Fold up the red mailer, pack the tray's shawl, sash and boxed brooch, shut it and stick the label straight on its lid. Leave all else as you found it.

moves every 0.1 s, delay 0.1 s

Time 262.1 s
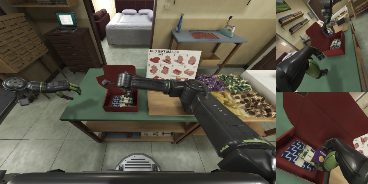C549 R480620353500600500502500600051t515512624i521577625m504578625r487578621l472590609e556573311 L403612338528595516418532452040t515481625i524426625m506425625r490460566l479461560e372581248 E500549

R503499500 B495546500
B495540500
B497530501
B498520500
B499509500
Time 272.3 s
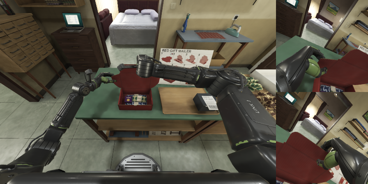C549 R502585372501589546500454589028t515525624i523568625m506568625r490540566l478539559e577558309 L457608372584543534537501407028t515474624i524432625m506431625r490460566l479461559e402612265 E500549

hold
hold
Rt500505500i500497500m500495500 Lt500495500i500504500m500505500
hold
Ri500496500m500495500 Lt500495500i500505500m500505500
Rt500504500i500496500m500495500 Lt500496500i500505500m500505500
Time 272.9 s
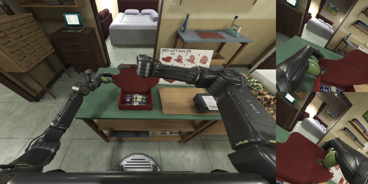C549 R502585372501589546500454589019t515530624i523565625m506563625r490540566l478539559e577558309 L457608372584543534537501407019t515470624i524436625m506436625r490460566l479461559e402612265 E500549

Rm500495500 Lt500497500i500505500m500505500
Rt500503500i500496500m500494500 Lt500496500i500505500m500505500
Rt500504500i500496500m500494499 Lt500496500i500505500m500505500
Ri500496500m500494499 Lt500496500i500505500m500505500
Rt499504500i500496500m500495500 Lt500496500i500505500m500506500
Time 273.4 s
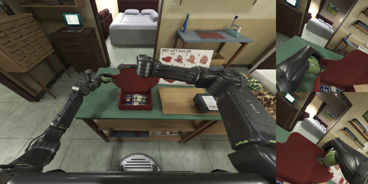C549 R502585372501589546500454589007t516535624i523559625m506555625r490540566l478539559e577558309 L457608372584543534537501407005t515464624i524444625m506444626r490460566l479461559e402612265 E500549

Rt499504500i500496500m500496500 Lt500496500i500505500m500503500
Rt500499500i500496500m500501500 Lt500496500i500505500m500500499
Ri500496501 Lt500493497i499503498m499505497
Ri500496500 Lt501485494i498506496m499510495r500500497l500500498
Rt500505499i500498499m500498499 Lt503479490i497509495m499513494l501500497
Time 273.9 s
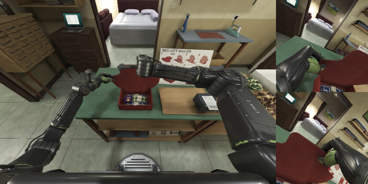C549 R502585372500589546500454589005t515534624i524554626m507554625r490540566l478539559e577558309 L457608372584543533537501407000t515461624i524448625m506446625r490460565l479461559e402612265 E500549

Rt501514496i499495497m499494497r500500498l501500499 L501498499r500500497
Rt502522492i498493496m499490495r500500497l501500497 Lt503480492r500500497l501499497
Rt502522491i498491496m499490495 Lr500500497
Rm499490495r500500497l501500497 Lr500500497l500500498
Rr500500497 Lr500500497l500500498
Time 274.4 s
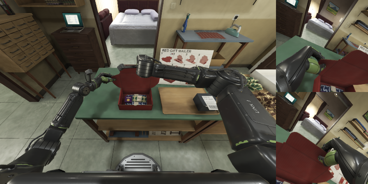C549 R502585372501589546500454589000t515539624i524553625m506553625r490540563l479539556e577558309 L457608372584544533537501407000t515460623i523448624m507446625r490460560l479460554e402612265 E500549

Rl500500498
Rr500500497l500500498 Lr500499498l500499498
R501499497504500500500e500499500
R501501494510500500500m500489495r500501497l500501498e502504499
R501502492513500500500e504509498 Lr499499499l500499499
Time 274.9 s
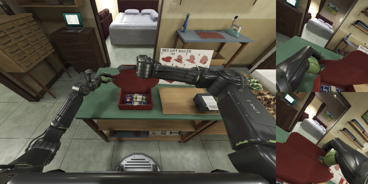C549 R502585372501585552500448585000t515539624i524553625m506553625r490540559l479540553e578559309 L457608372584543533537501407000t515460624i523448624m507446625r491459557l479459552e402612265 E500549

R501503491515500500500e503511498
R500504491515500500500r500501499l500501499e502512498
R500504492515500500500e501513498 Li498508497r500499499
R501506492516500500500e500514498
R501508491517500500500m497490494r499501499l500501499e499515498
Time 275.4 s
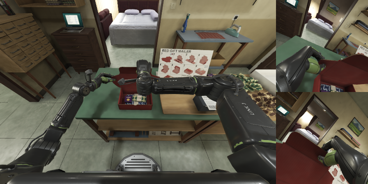C549 R502586369501568573501427568000t516539624i524553625m508552625r490542557l478541552e578565308 L457608372584543534537501407000t514460624i523449625m507446625r490458556l478458551e402612265 E500549

R501509490518500500500e498516498
R501510490519500499500e495517498
R501511492518500499500e494517498
R501513493517500499500e494516498
R502514494516500499500t502518492m499488493r500501499e492515498 Lt504480492i498507497m498513493r500499500
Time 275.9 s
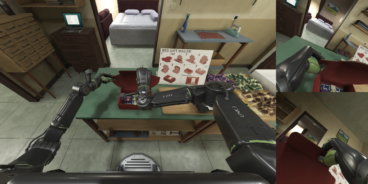C549 R501588365500540592501408540000t515540623i524554625m506553625r490542556l478542551e576572308 L457608373584543533537501407000t514461624i523449625m507446626r490458556l478458551e402612266 E500549

R501515494515500500500e491515498
R501516496514500500500t501516494
R501517497512500499500
R501519498511500499500e494523493
R501519499511500499500e495528490
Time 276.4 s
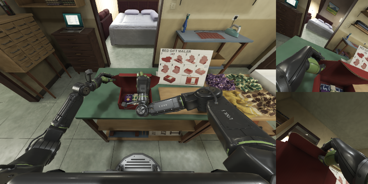C549 R501593363500515599501401515000t516541623i524554625m507554624r490543556l478542551e572581306 L457608373584543534537501407000t514461624i523449625m504446625r490457556l478458551e402612266 E500549

R501516499508500499500e496523491
hold
Rt502518492
hold
hold
R501498499493501500500t501509496i499496498m499494497
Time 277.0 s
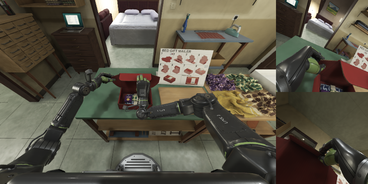C549 R501596362500507600500400507000t516540624i524553625m507553624r490543556l478542551e571586304 L457608373584543534537501407000t514461624i523449625m504446625r490457556l478458551e402612266 E500549

R501492497486501500500t499500500i500499500m500499500
R501489496483500500500t500498500i500502500m500502500
R501487495483500500500t500496500i500504500m500504500
R501482490482500500500t500489500i500510500m500511500r500499502l500499501e510485503
R501477485481500500500t500479501i499518500m500522500r500498506l501497503e508483504
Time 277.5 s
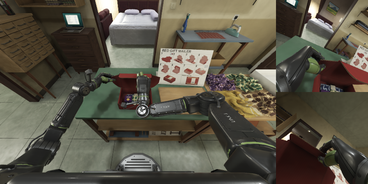C549 R501591359500535594501406535010t515535624i524559625m508559625r490543556l478542551e577581304 L457608372584543533537501407000t513461624i523449624m504446625r490457556l478458551e402612265 E500549

R501475483481500500500i499523499m499522500r500499504l500499504e506483504
R503476484483500500500i499514499m499512500r500497504l501499503e506485503
R518483490490500500500i500505500m499502500r500499505l501499505e519488497
R535491496496500500500i500498501e536491488
R545494499i500498501r500501503l500500504e543492481
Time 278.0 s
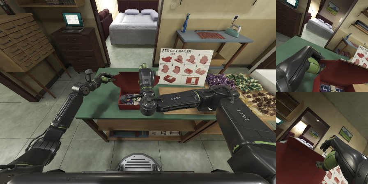C549 R509582353500556583500417556046t515517625i524579625m507578625r490540564l479539558e586573303 L458608373584543533537501407000t514461624i523449625m504447625r490457556l478458551e402612265 E500549

R544495500500499500500r500500502e544489478
R532497503497493499500r500500501e542485476
R521498507493488498500e540481475
R516498509492485498500e537479473
R515499509492484498500e533480472
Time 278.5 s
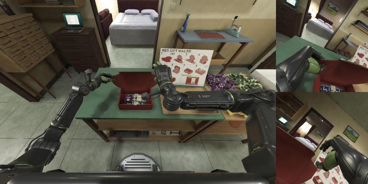C549 R524581356490563577489422562046t515517625i524577626m507577625r490540566l478539560e608565290 L457608373584543533537501407000t514461624i523449625m504447625r490457556l478458551e401612266 E500549

R515499509492484498500e528481473
R515499509492484498500e523482475
R514499509492483498500e518482478
R514499509492483498500e514481482
R514499509491483498500
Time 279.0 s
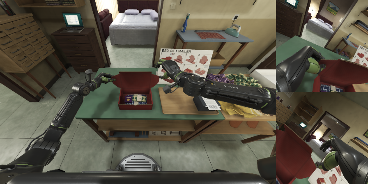C549 R531582361472574561466433566046t515517625i524577626m507577625r490540566l478539560e619555278 L457608373584543534537501407000t514461624i523449625m504447625r490457556l478458551e401612265 E500549

R513498509492485500500
R510500506492493506500
R507506503491502512500
R505509501490507515500
R505509501490508515500
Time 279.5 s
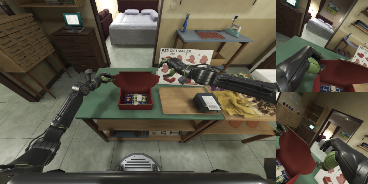C549 R536585364457578546469440574046t515517625i524577626m507577625r490540566l478539560e621553274 L457608373584544533537501407000t514461624i523449625m504447625r490457556l478458551e401612266 E500549

R505509501490507515500
R505509502489507515500 Lt503480491
R505509502489507515500
R505509502490508515500
R505509501490508514500
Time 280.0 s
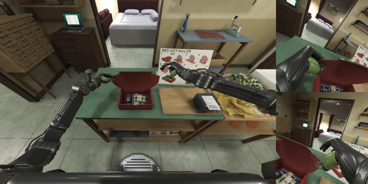C549 R538590365441571538496451587046t515517625i524577626m507577625r490540566l478539560e622560273 L457608373584544533537501407000t514461623i523449625m504447625r490457556l478458551e401612266 E500549

R506509501490507514500
R505509501490507515500
R505510501490507515500
R505510501490507515500
R505510502490507515500
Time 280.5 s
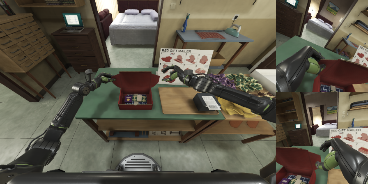C549 R540595366427560534519471594046t515517625i524577626m507577625r490540566l478539560e622566271 L457608373584544533537501407000t514461623i523449625m504447625r490457556l478458551e401612266 E500549

R505510502490508515500e499508499
R504509501490508514500e499507499
R504509500490507514500
R504509500491506514500
R503505500494504509500
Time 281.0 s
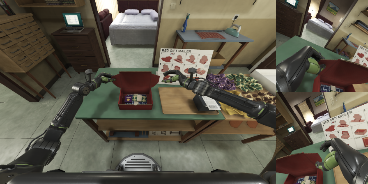C549 R543600367417545534536496593046t515517625i524577626m507577625r490540566l478539560e622571270 L457608373584544533537501407000t514461623i523449625m504447625r490457556l478458551e401612266 E500549

R501501500
hold
hold
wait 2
R498499498
hold
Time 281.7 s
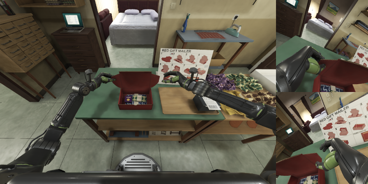C549 R543601367417543534538499593046t515517625i524577626m507577625r490540566l478539560e621572270 L457608373584544533537501407000t514461623i523449625m504447625r490457556l478458551e401612266 E500549

hold
hold
R488505505t500505500i500495500m500496501
R477510510
R473513512t500505500i500495500m500495500
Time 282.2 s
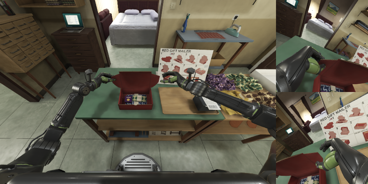C549 R538603370417543534538499593039t515520625i524574626m506575626r490540566l478539560e618575273 L457608373584544533537501407000t514461623i523449625m504447625r490457556l478458551e401612266 E500549

R476512511t500501500i500498500
R485507506t500508498i500496499m500496498r500500499l501500499
R495501501500500500500t500503500i500498500m500497500r500500501l501500500
R500499499t500508498i500496499m500496499r500500499l500500499
Rt499498501i500500501m500499501r500500501l500500501 Lt502480492i498508496
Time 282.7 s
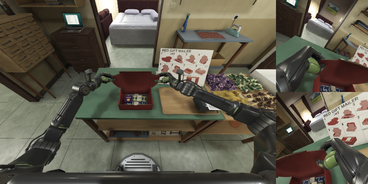C549 R531607373417543534538500593028t516526624i523569625m506569625r490540566l479539559e613580278 L457608372584544533537501407000t514461623i523449625m504447625r490457556l478458551e401612265 E500549

Rt499502500i500496500m500496500
Rt500501501
Rt500504500i500494500m500495500
Rt500504500i500495500m500496500
Rt500504500i500495500m500496500
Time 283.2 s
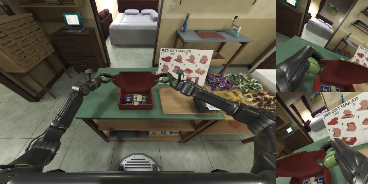C549 R531607373417543534538500593018t515530624i524563625m506564625r490540567l479539560e613580278 L457608373584544533537501407000t513461623i522449624m504447625r490457556l478458551e401612266 E500549

Rt500504500i500495500m500496500
Rt500504500i500495500m500496500
Rt500504500i500495500m500495500
Rt500504500i500495500m500501500
Rt500504500i500494500m500502500
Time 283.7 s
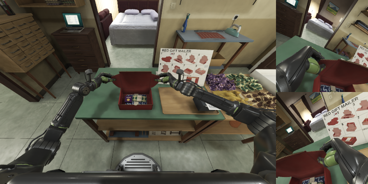C549 R531607373417543534538499593007t515536624i524556626m507559625r490540567l479539560e613580278 L457608373584544533537501407000t513461624i522449624m504447625r490457556l478458551e401612266 E500549

Rt500504500i500496500
Rt500504500i500500499
Rt500505500
Rt500507498i499494498m500496499r500500499l500500499
Rt501514494i497488497m499492497r500500497l500500497
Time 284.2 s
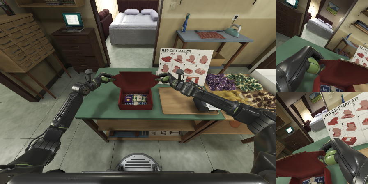C549 R531607373417543534538500593002t515541625i524555626m507560625r490540566l479539560e613580278 L457608373584544533537501407000t513461624i522449624m504447625r490457556l478458551e401612266 E500549

Rt502519490i496484494m499490495l501500497
Rr500500497
Rt503521491i497485494m500493497r500500497l501501497
Rm500494498r500500497
Rr500500497l500500498
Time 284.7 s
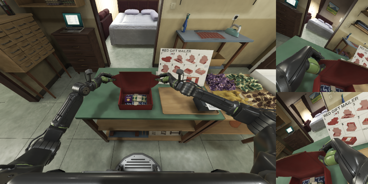C549 R531607373417543534538500593000t515540624i527551626m506556624r490540561l479540555e613580278 L457608373584544533537501407000t513461624i522449624m504447625r490457556l478458551e401612266 E500549

Ri493487495r500500497l500500498
R499498498 L500499498500499500500
R498499496500505499500i493487494r500501497l500501498 L501500496500494500500t502480491i499507497m501513492
R498499494500511499500 L502500494500488500500
R497500492500514500500e493518497 L503500493500486500500
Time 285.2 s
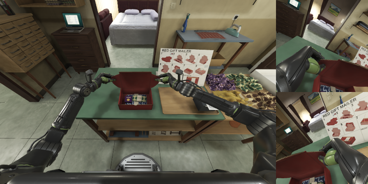C549 R531607372420544540544500590000t514541624i524552626m506556624r490541557l478541552e613583277 L457608372580544541544501410000t513461623i523449624m502447625r490457556l478458551e405616263 E500549

R497500492501515500500t504522491r500501499l500501499 L503501493499485500500m503515492
R497500493501514500500 L503501494499485500500
R496500493500514500500 L504501494500485499500m502514492
R495500492500516501500r499501499l500500499 L506500492500484499500m498511494
R493500491501518501500 L507500490500482499500e538514490
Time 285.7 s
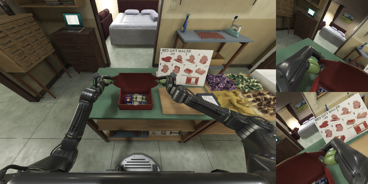C549 R530607369433543560567500574000t514541624i523552626m506556624r490542556l478542551e607592277 L458608369566543561567501426000t513460623i523449624m508445626r490457556l478458551e422625258 E500549

R492500490502519500500 L509500489501481499500e534511491
R490500490502519500500 L510500489501481499500t503482493i498508497m498514492e532508493
R486500489502519502500 L513501489502481498500e530506494
R482500488503518502500 L517501488503482497500e526504495
R479500490504514502500t505519491i496484493r500501500 L520501489504486497500t503483493i498510496m500516492e520502498
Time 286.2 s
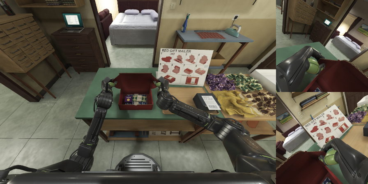C549 R527607365458539582589500546000t515543623i524554626m506557624r490542556l478542551e591604281 L461608364542539582589501454000t513459623i523447625m505445625r490457556l478458551e437629254 E500549

R478500492505510502500 L521501493504489498500e516501501
R479500496504508501500t504519492i496481492e467516502 L519501497504492498500m499512494e514499504
R481500498503506501500i496483493m500497499e470515500 L517500499503494498500i497511495m497508496e513499505
R486500499e481508500 L512500499501497499500t501479491
hold
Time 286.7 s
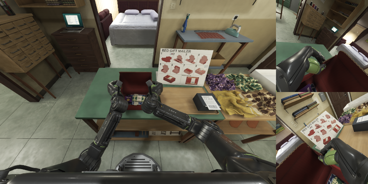C549 R521607363471533590595500531000t516542624i519557627m506556623r490543556l478542551e577611283 L468608363529534590595501469000t515461624i523446625m506447624r490457556l478458551e444629255 E500549

R493500499500498500500t502519492 Lt501480491m499510495
L505500500
hold
R494500499t501514494i500484494m499497499 L504500500500503500500t501485494i498509496m499508496
R499500498499493500500t500505499i500495499m500499500 L499500499499506500500t500495498i499503499m500503499e482499502
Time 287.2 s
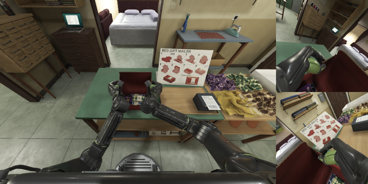C549 R521607363471533590595500530000t516542624i521557627m506556624r490543556l478542551e576611283 L468608363529534590595501469000t515461624i523446625m506447624r490457556l478458551e444629255 E500549

R504499497498489499500t500499500i499501500m500501500 L494500497498510500500t500501500i500499500m500499500
R508499496497487499500t500497500i499503500m501503500 L491499496498512501500t500503500i500497500m500496500
R511499495497487499500t500495500i499505500m500505500 L488499495498512501500t500505500i500495500m500494500
R515499493497486498500t499482500i499517499m500517501r500498504l501499504 L484498493497514502500t500517500i500483500m500481500r500501502l500501501e457494496
R518498491497484497500t499475500i500528496m500521501r500499504l500499503 L481498491497516502500t500522500i500479499m500473499r500502506l500502505e448489496
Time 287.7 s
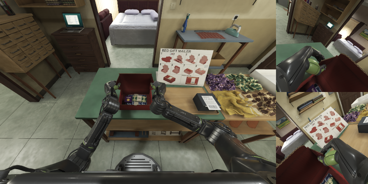C549 R526607360454538580587500550014t516534624i520563628m507563624r490542557l478541552e592607277 L463608360546538580587501450015t515468624i523438626m506438625r490457557l478459551e426628254 E500549

R520498490496484497500t499480500i502522496m500516501r500498507l501498506 L478498490496516503500t500517501i500482500m500479500r500501504l500501504
R520498491496484498500i503510498l500500503 L479498491496516503500i500491500m500492500l500501503
R520499501498483499500i503499500r500499505l500500503e538468484 L480498501498517502500t500503500m500501501r500500502l500500502
R520499511500483499500r500500502l500500502 L481498511499517500500t500501500
R520499517500484500500i501498501r500500502 L480498516500516500500r500500502l501500502
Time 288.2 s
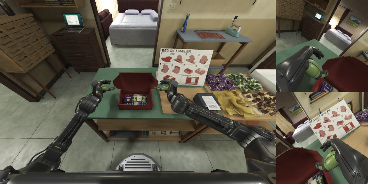C549 R535607360433543561567499574050t515514624i523580625m507579625r490540565l478540558e613592269 L453608360566544561567501426050t515485624i523420625m506420625r490459562l478460557e399616253 E500549

R519499517500484500500 L480498517500516500500r500500502
R515497517500486500500l501500501 L485498517500514500500r500500502l501500502
R510497517500488500500i500499500 L490497517500512499500r500500502
R507498517500488500500 L493499517500512499500
R504498517500489500500l500499501 L495498517500511500500r500501501l500501501
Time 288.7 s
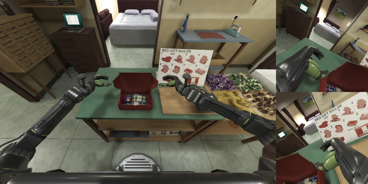C549 R541607368420544541546500589050t515514624i523579626m507579625r490540566l479540559e618581269 L447608368580543541546501411050t515486625i523420625m506420625r490459565l479460559e384599260 E500549

R491497517501492500500 L508498517500508500500e498482523
R476498514501494500500 L523498514500506500500r500501501e510497524
R474499504500496500500 L526499504500504500500e512506515
R481499493500497500500 L520500494500502500500e507507504
R481499487500497500500 L520502487500503500500e506508500
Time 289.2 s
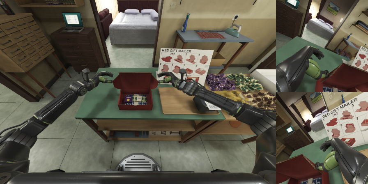C549 R533607372416544532536499593049t515515624i523579626m507579625r490540566l478539560e615580276 L456608372584543533536501407050t515485624i523420625m506420625r490460566l479461560e386596267 E500549

R477499487500496500500 L524505487500504500500e508509501
R477499493500496500500 L522507493502504496500
R481499499500497500500t502498500 L518508499503504491500t500502500
R483499502500497500500 L516508502503504489500t500503500
R485499501500497500500t503497501 L514505502504503490500
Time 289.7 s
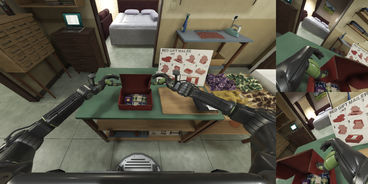C549 R522607370414544527529499596049t514516624i523579626m507579625r490540566l478539560e611581280 L466611370590533528529500404049t515485624i523420625m506420625r490460566l479461560e390600269 E500549

R490499500500498500500t503497501 L509502500503502494500t500503500
hold
Lt501502500
Rt502500500 Lt501501500
hold
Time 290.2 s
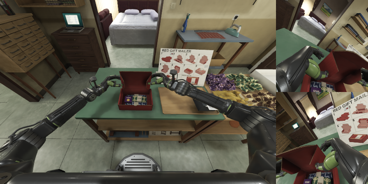C549 R520607370414544525527499596052t515513625i523579626m507579625r490540566l478539560e610581282 L468612370592528527527501404051t514487624i523420625m506420625r490460566l479461560e390600269 E500549

Rt501504500i500495500m500495500 Lt501496500i500505500m500505500
R499499499500499500500t500505500 L502499500t501495500
R497499499t500505500i500495500m500495500 L503499499500501499500t500495500i500505500m500505500
R497499500500499500500t499505500i500494500m500495500 L503499499t500495500i500505500m500505500
R496499500500499500500t500505500i500494500m500495500 L503499500500501500500t500496500i500505500m500505500
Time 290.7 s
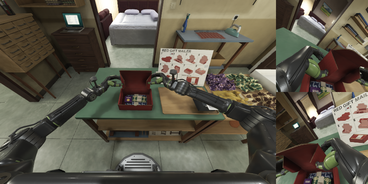C549 R519607370413544524526499597040t515518625i523573626m507573625r490540566l478539560e609581282 L469612370593527526526501404040t515482624i523427625m506427625r490460566l479461560e390599270 E500549

R496499499500499500500t500505500i500494500m500499500 L504499499t500496500i500505500m500505500
R496499499500499500500t500506500i500499500 L504499499500501500500t500496500i500505500m500499500
R496499499500499500500t500507500e498496504 L504499499500502500500t500495500i500501500m500499500
R496499499501499500500t500507500 L504499499t500495500
R497499499501498500500t501508500 L504499499500501500500t500495500
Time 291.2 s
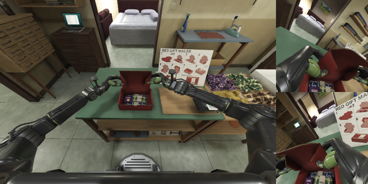C549 R517607370413544522524499597034t514523625i524571626m507573626r490540566l478539560e609580284 L471612370593527523524501403035t515479625i523430626m506428625r490460566l479461560e390597272 E500549

R497499499t501503499i500498499 L504499499500501500500t500494500
R497499500500499500500t501515496i499490498m499492498r500500499l501500499 L503498500500502500500t500495500
R497499500500498500500t503527490i499484496m499486495r500500497l501500497 L503499500500502500500t500494500
R497498500500498500500t504535485i498480494m499482493 L502499501t501497500
R497498499500498500500t503525488i498484494r500500497l501500497 L502499500500502500500t501492498i500505499m500504499r500500499l500499499
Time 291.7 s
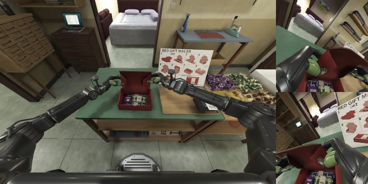C549 R516607370412544519521499598003t516544619i523561623m506562622r490540564l479539557e608578285 L473612370594527521521500402029t514473625i523430626m506428625r490460566l479461560e389594274 E500549

R497498500500498500500t501510497i499490497m500492498r500500497l501501497 L503498500t501493498r500500498l500499498
Rt501507498m500494499 L502498501501502500500t501494498i500505499m500504499
R498499500500498500500t500506498i499492498m500495499r500500497l500500498 L504499500t501494498i500504499m500504499r500499498l501500498
R497498500t501511496i499490497m500493497l500500498 L502497501500501501500t501495499i499504499r500499498e497483511
R497499500500498500500t500510497m500494498r500501497l500500498 L503498499500502500500t502494499i499504499m500503499l500500498e498478513
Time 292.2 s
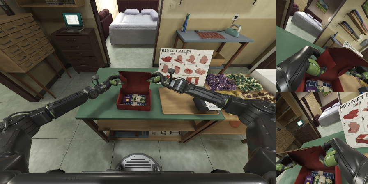C549 R515607370411544516517499598001t515543621i523559623m506560622r490540560l479539554e608576286 L474612370595527517518501402019t514467623i524434625m506433624r490459563l479461557e387585279 E500549

R497499499500498500500t501513495i499489496m500492497l500501498 L502498500500502500500t502494499i499504499m500503499r500500498e499475515
R498499500500498500500t500511496i498490497m500493498r500501498 L503498501500502500500t502494498i500505499m500504499e501479513
R498499501500498500500t501515494i498489496m499492497r500501498l500501499 L502498501t502494498i500505499e502483511
R498498501501498500500t501518492i498487495m499490496l500501499 L502498501500502500500t502493498i500505499m500504499e503485510
R499499501t500512495i499491496m499494497r499501499 L502498501t502493498i500505499m500504499r499499498l500499499e504487510
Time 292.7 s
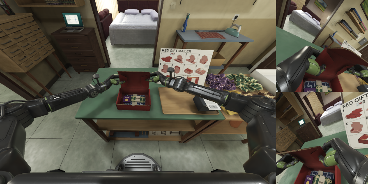C549 R513607371411544513514499599001t515543621i523558624m506559623r490541556l478541551e607573288 L474612371595527514514501401009t515462622i523439624m506437623r490459562l478460556e387575285 E500549

R499499502500498500500t500513495i498489496m500492497r499502499l500501499 L503498501500502500500t502493498m500504499l500499498
R499499502500498500500 L503498501t501493498i499505499m500504499r500499498
R498498501500498500500t500515494i498488496m500491496 L502498502500502500500t502492498i499506499m500504499
R498499501500498500500t501519492i498486495m499490495 L502498501500502500500t502491497i499506498m500505498r500500499l501500499
R497499501500498500500t501522489i498485493m499489494 L503498501501502500500t502489496i499507498m499506498
